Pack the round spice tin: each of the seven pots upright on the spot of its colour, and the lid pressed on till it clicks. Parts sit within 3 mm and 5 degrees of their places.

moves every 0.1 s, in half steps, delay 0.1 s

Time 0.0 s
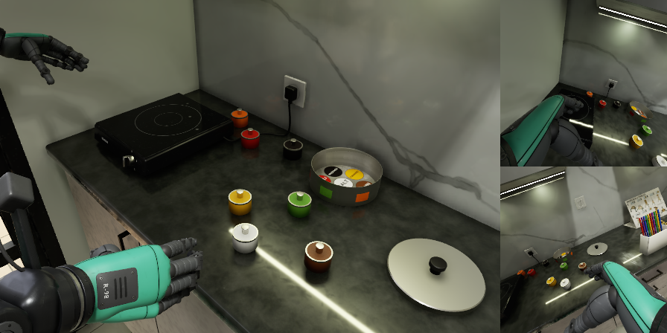C535 R466596338486559579599504514096t515488623i521606624m504606625r487607622l472604602e428634247 L394589471574563476469500405096t515512623i521394624m504394625r487393622l472396602e308632461

hold
B502496500
B508484500
B516469500
B523458500
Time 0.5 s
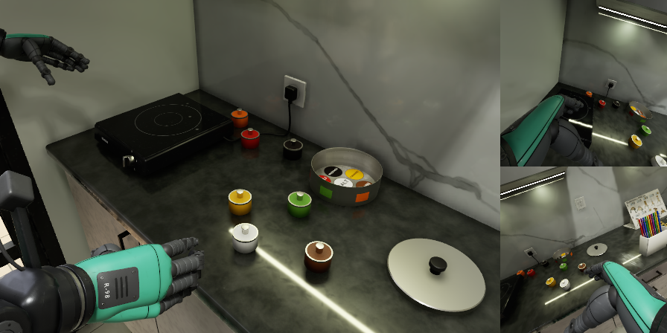C535 R469595336487560579599503514096t515488623i521606624m504606625r487607622l472604602e433634243 L397589468574563476469500405096t515512623i521394624m504394625r487393622l472396602e313632457

B526453500
B524455500
B519464501
B511480501
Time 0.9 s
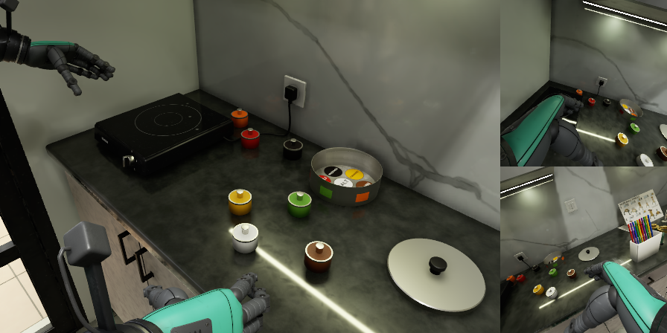C535 R489596322486559579599505514096t515488623i521606624m504606625r487607622l472604602e450634231 L417589454573564476469501405096t515512623i521394624m504394625r487393622l472396602e329632445

B505494500
B505500497
B512500494
B521498491
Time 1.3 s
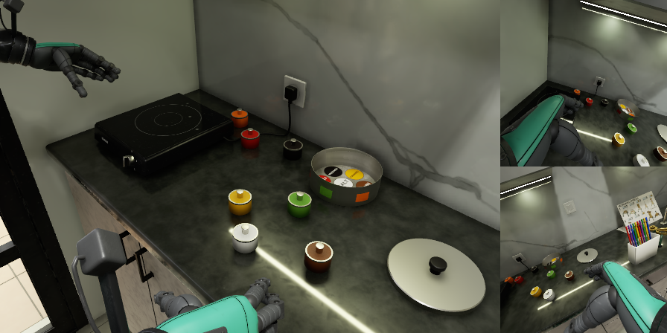C535 R489595322487560579599503514096t515488623i521606624m504606625r487607622l472604602e453634231 L418589455574563476468501405096t515512623i521394624m504394625r487393622l472396602e334632445

B528497488
B533495486
B537495485
B540495483
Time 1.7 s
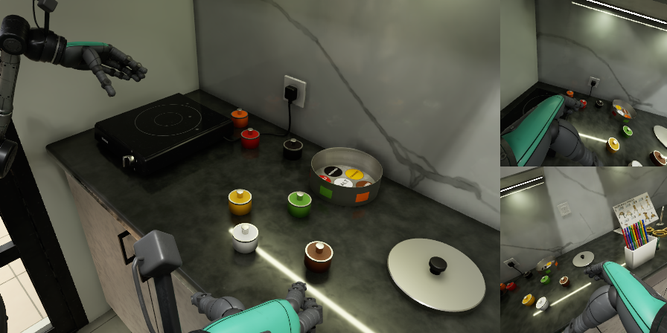C535 R503596321490559580599504510096t515488623i521606624m504606625r487607622l472604602e461634231 L437589457572563473465500406096t515512623i521394624m504394625r487393622l472396602e350632450

B542495482
B543495481
B543495482
B542495482
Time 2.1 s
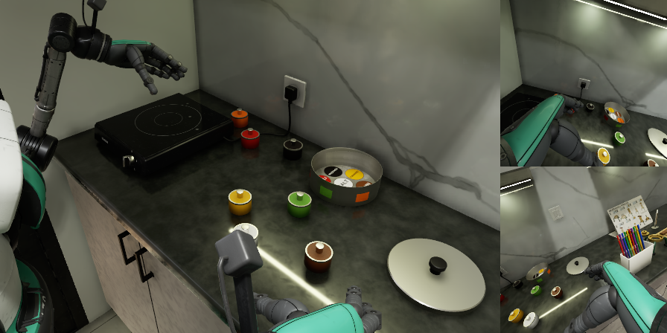C535 R520596319494559580600504505096t515488623i521606624m504606625r487607622l472604602e473634232 L460589458571563469460500408096t515512623i521394624m504394625r487393622l472396602e373632457

B540495483
B536496484
B530497487
B524498490
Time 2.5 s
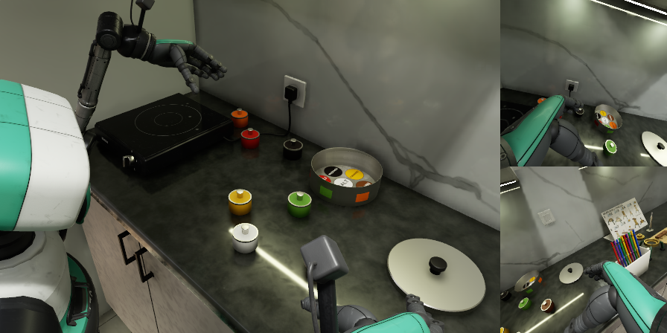C535 R534596317497559580600504500096t515488623i521606624m504606625r487607622l472604602e483634232 L481589459569563466456500410096t515512623i521394624m504394625r487393622l472396602e394632461

B518498493
B511499495
hold
hold
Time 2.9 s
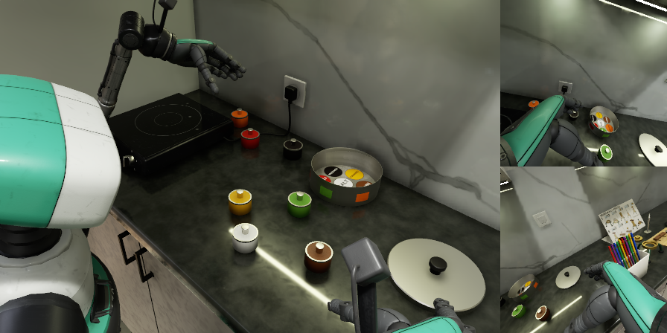C535 R539596317498559580600504499096t515488623i521606624m504606625r487607622l472604602e486634232 L488589459569563465454500411096t515512623i521394624m504394625r487393622l472396602e400632462

hold
hold
hold
hold
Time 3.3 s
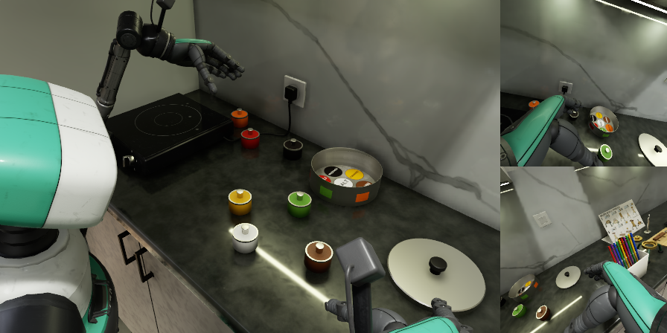C535 R538596317499559580600504499096t515488623i521606624m504606625r487607622l472604602e486634232 L487589459569563465454500411096t515512623i521394624m504394625r487393622l472396602e400632462

E512507
R498498499 L498498499 E535520
E561534
E571539
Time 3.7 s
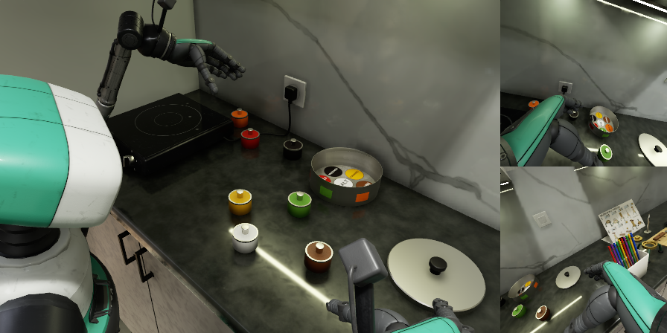C535 R538596317499559580600504499096t515488623i521606624m504606625r487607622l472604602e486634232 L487589459569563465454500411096t515512623i521394624m504394625r487393622l472396602e400632462

E558532
hold
hold
hold
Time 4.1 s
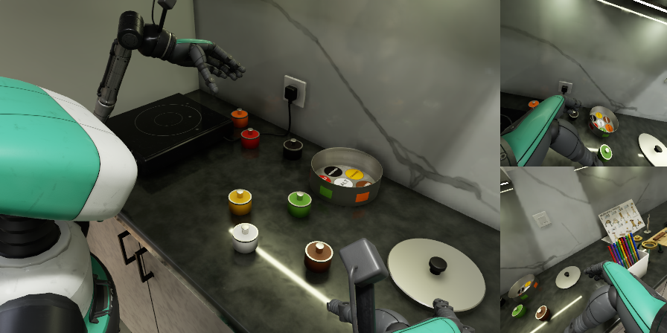C535 R538596317498559580600504499096t515488623i521606624m504606625r487607622l472604602e486634232 L487589459569563465454500411096t515512623i521394624m504394625r487393622l472396602e400632462

hold
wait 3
Lm500503500
Li498500500m500520498r500513502l500503502
Li496500500m500547483r501546492l502524507
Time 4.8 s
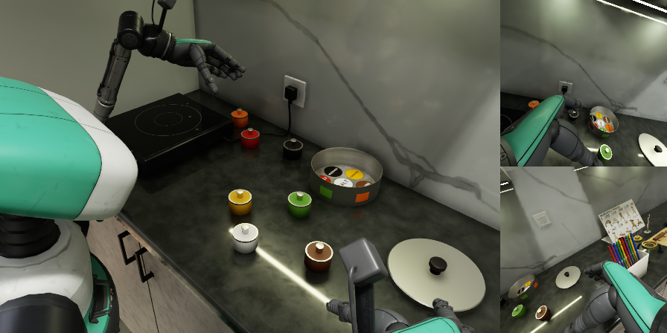C535 R538596317499559580600504499096t515488623i521606624m504606625r487607622l472604602e486634232 L487589459569563465454500411096t515512623i521394624m504401625r487397622l472396603e400632462

Li495500500m502555459r502560468l506556494
Lm503537455r502547450l507560465
Li498500500m502514469r502519457l504536454
Lr501504477l501507468
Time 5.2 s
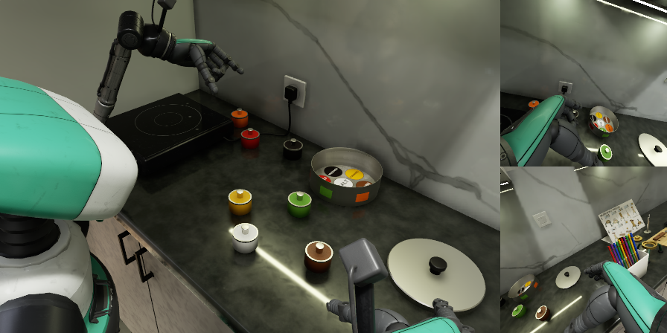C535 R538596317498559580600504499096t515488623i521606624m504606625r487607622l472604602e486634232 L487589459569563465454500411071t515512623i516396624m506456578r490460575l479463574e400632462

Ll500499487
Lt500499500i500501500m500500499r500500497l501499495
L500508508500496500500t500494502i500507502
L502520521500490503500t500489501i500512501
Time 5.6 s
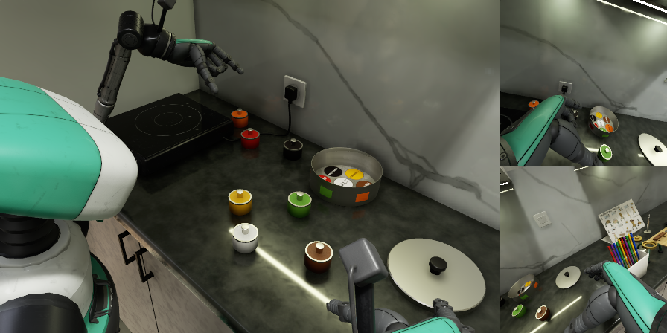C535 R538596317498559580600504499096t515488623i521606624m504606625r487607622l472604602e486634232 L487589459569563466455501411068t515510624i515397625m506457575r490460567l479461560e400632462

L504536539499482507500t500485501i500515501
L507550554500476511500i500511500
L509562563500470511500t500490500i500511500
L509566569500468511500t500489500i500512500
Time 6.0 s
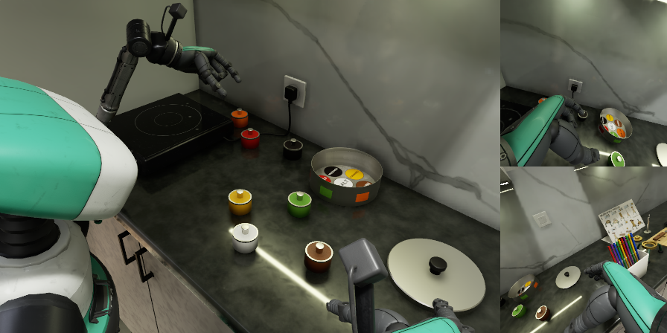C535 R538596317499559580600504499096t515488623i521606624m504606625r487607622l472604602e486634232 L488599470570568476469498405044t515495625i515414626m506457575r490460566l479461560e399636461

L511566570500468511500t500488500i500511500
L511566570502468513500t500490500i500505500
L511566570502466513500t500497500
L511566570500466511500t500495499i500509499m500500498r500500499l500500499
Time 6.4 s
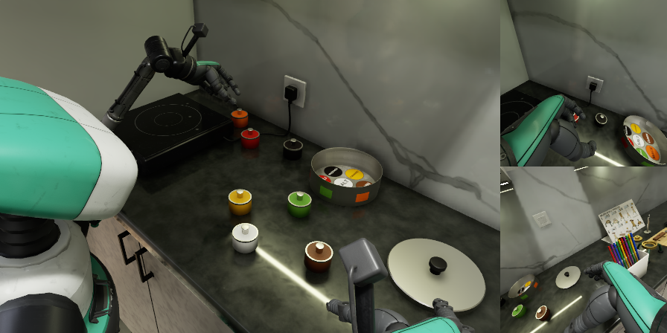C535 R538596317499559580600504499096t515488623i521606624m504606625r487607622l472604602e486634232 L490611483568573490489497401028t515483625i515424626m506457575r490460566l479461560e398638459

L509566569500466511500t500499500i500503500m500500499
L508566571500466511500t500496499i500504499e492478506
L509564572502466513500t500499500i500498500m500500501
L509564572502468513500r500500501
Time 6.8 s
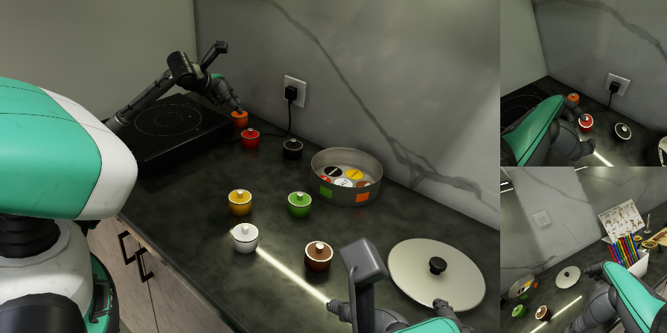C535 R538595317499559580600504499096t515488623i521606624m504606625r487607622l472604602e486633232 L492626499561579507515497401022t515479624i516429625m506457574r490460565l479461559e396635460

L511566570500468511500
L511566570500468511500
L509556563502470510500
L502546554500474508500
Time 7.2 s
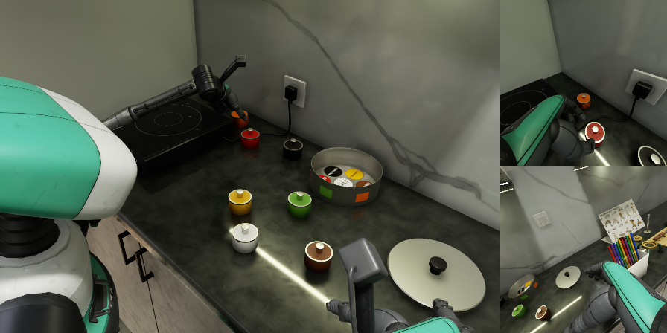C535 R538596317499559580600504499096t515488623i521606624m504606625r487607622l472604602e486634232 L494640514551584519536499407023t515480624i516427625m506457574r490460566l479461559e398625464

L500528535500482506500
L501514517
L502504504500498500500
hold
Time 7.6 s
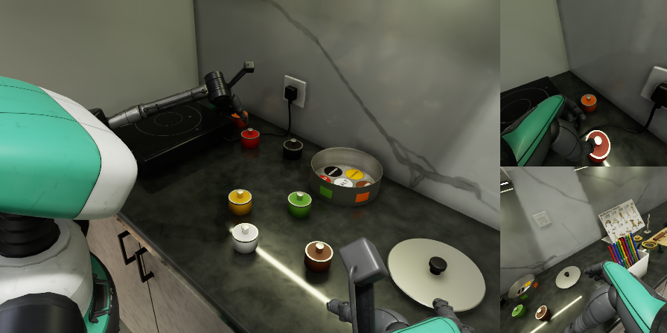C535 R538596317498559580600504499096t515488623i521606624m504606625r487607622l472604602e486634232 L494644518548585523543500410023t515480624i516427625m506457574r490460566l479461559e402625464

hold
L500500500
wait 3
L507508496t500496500i500503500
L515520492t500495500i500504500
L524538489
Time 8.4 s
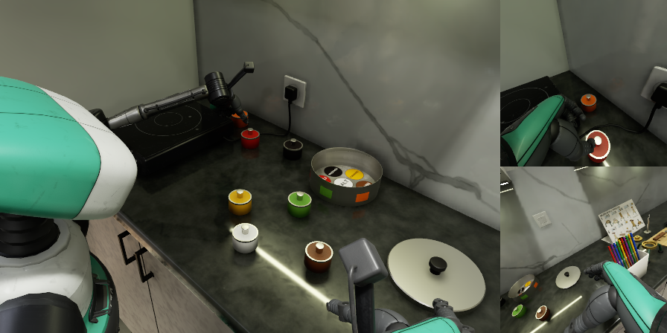C535 R538596317499559580600504499096t515488623i521606624m504606625r487607622l472604602e486634232 L495645518548585523543500410020t515478624i516429625m506457574r490460566l479461559e403627464

L527548492t499496500i499504500
L523548496t500494499i500506499m500500499r500500499
L516538501t500499500i500501500m499500500r500499500
L507520504t501495499i501506499m500500499r500500499
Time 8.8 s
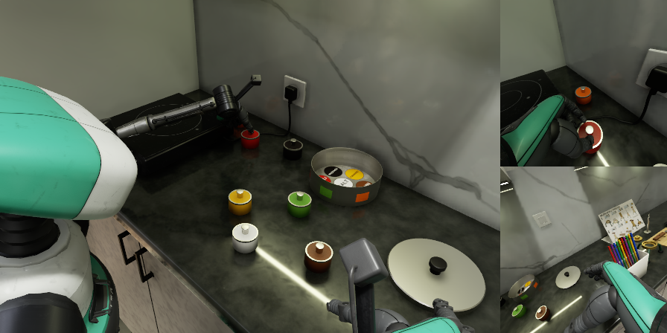C535 R538596317498559580600504499096t515488623i521606624m504606625r487607622l472604602e486634232 L500654517548585523543500410011t515472624i515434625m506457574r490460566l479461559e407632463

L503506503t501486496i502515496m500500497r500500497l500499498
L500502500t500498500i500502500m500500501r499500500l501500500
Lt499506502i499493502r500500501l500500501
Lt499508502i499492502
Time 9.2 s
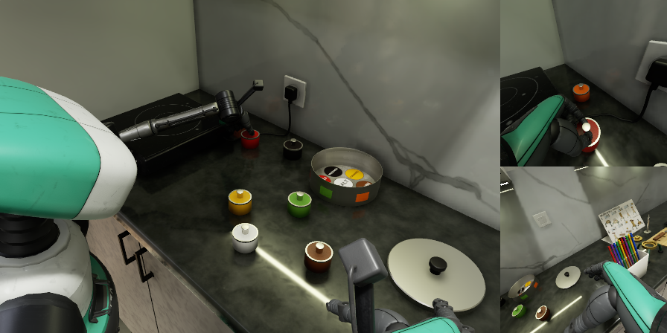C535 R538596317499559580600504499096t515488623i521606624m504606625r487607622l472604602e486634232 L501656517548585523543500410005t516467623i516438624m506457573r490460565l479461559e407633463

Lt499508502
Lt498506501i499498500
Lt499495500i500506500
Lt499493500
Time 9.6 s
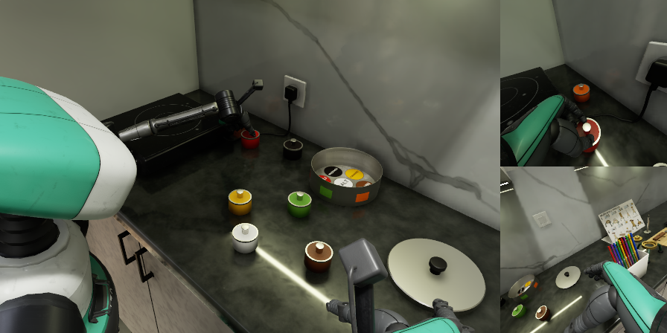C535 R538596317499559580600504499096t515488623i521606624m504606625r487607622l472604602e486634232 L501656517548585523543500410014t516473625i515433626m506457575r490460566l478461560e407633463

Li500507500
Lt499494500i501507500
Lt498494499i500502499
Lt499497499i501504499
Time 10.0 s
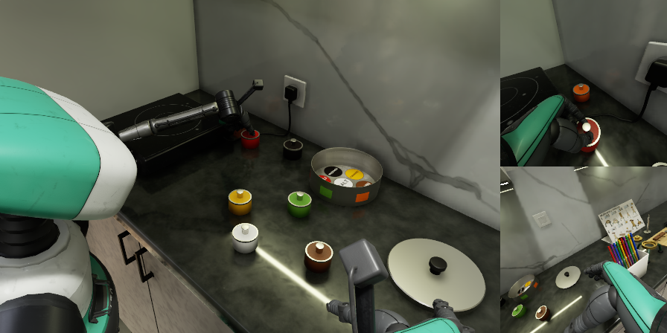C535 R538596316498559580600504499096t515488623i521606624m504606625r487607622l472604602e486634232 L501656517548585523543500410004t516467625i516439627m506457575r490460566l478461560e407633463

Lt499493497i501508497m500500498r500500499l501500499
Lt499492497i501511497m500500497r500500497l501500497
Li501510497m500500497
Lm500500497r500500497l500500497
Lm500500497r500500497
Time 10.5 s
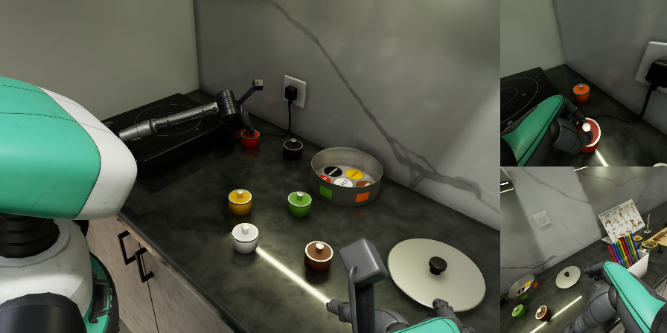C535 R538596317498559580600504499096t515488623i521606624m504606625r487607622l472604602e486634232 L501656517548585523543500410003t516466624i516441626m506456572r490460563l479461557e407633463

Lt500492498m500500497r500500497l500500498
Lm500500497r500500497l501499498
hold
Lm500500497r500499498l500499498
L500498500
L500480500500498500500e504490504
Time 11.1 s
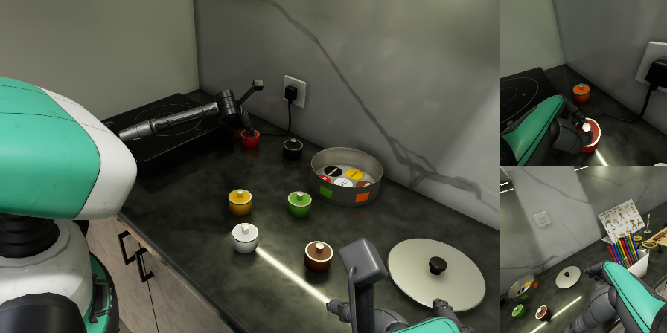C535 R538596317499559580600504499096t515488623i521606624m504606625r487607622l472604602e486634232 L501656517548585523543500410003t516466624i516441626m506456567r490460559l479460553e407633463

L500454500t500493498i501507498m500499498r499498499
L504420496500502500500t500494498i501506498m500500499r499498500
L514402485500508500500t500494499m500500501r500499501l500500501
L534414464500516500500
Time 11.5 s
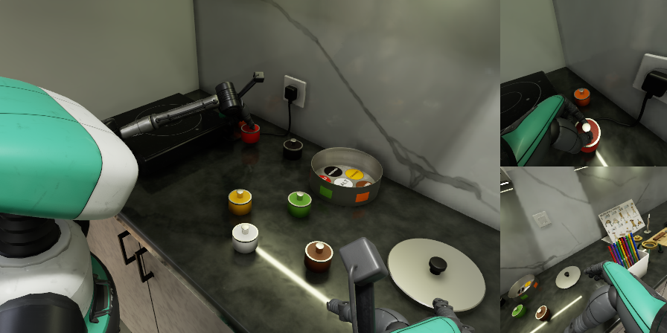C535 R538596317499559580600504499096t515488623i521606624m504606625r487607622l472604602e486634232 L502645516548585522542500409004t516467624i516441626m506456565r490458558l479459553e410630464

L558440445500520500500t500493498i501507498
L576470428499524501500t501492498i501508498
L584488422500524500500m500500499r500500499l500500499
L585500421500524500500t501492498e558514486
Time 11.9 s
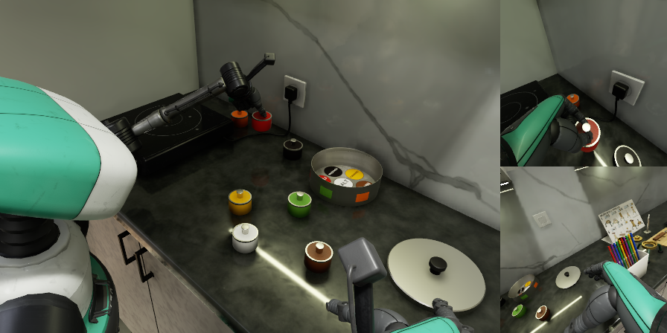C535 R538596317499559580600504499096t515488623i521606624m504606625r487607622l472604602e486634232 L514634504550585515529500404003t516466625i516441626m506456566r490458559l478459553e422632462

L587502420500524500500e559510484
L584502420500524500500m500500499
L584504420500526500500
L585506421499526499500
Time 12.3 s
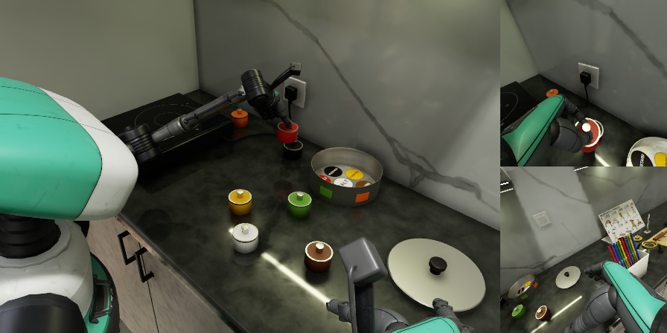C535 R538596317499559580600504499096t515488623i521606624m504606625r487607622l472604602e486634232 L529634490552585508515500401003t516466625i516441626m506456565r490458558l478459552e432634459

L583506424499524499500
L573508431501520499500
L558508445501516499500
L534504466500510500500
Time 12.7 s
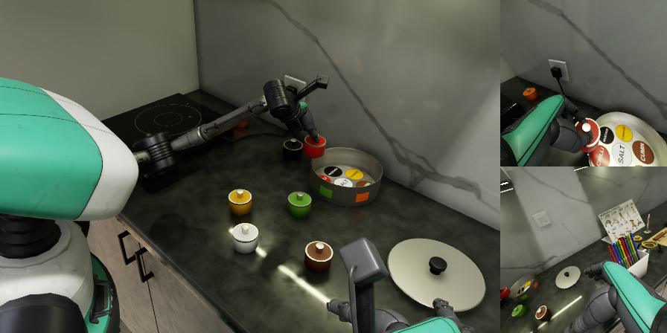C535 R538596317499559580600504499096t515488623i521606624m504606625r487607622l472604602e486634232 L547636472552585499497500400003t516467625i516441626m506456565r490458558l478459552e446636452

L515502487
L503500497499502499500
hold
hold
